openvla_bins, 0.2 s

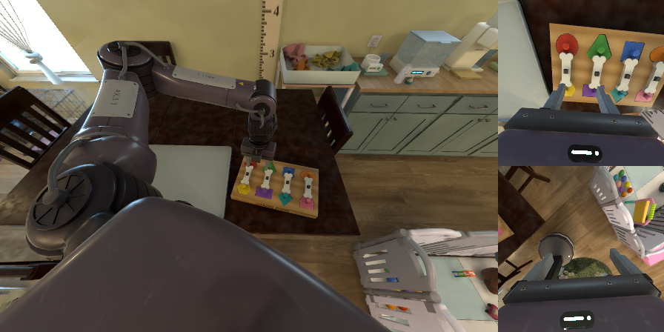R 550 206 304, 0 57 82, 82 47 -33, 110. L 33 -3 643, 0 57 82, 97 20 -14, 59. Base. Head 35 55. Camera 669, 0 -57 -82

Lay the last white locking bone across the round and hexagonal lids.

128 128 128 128 128 128 255 142 125 111 128 128 128 138 128 128 128 128 128
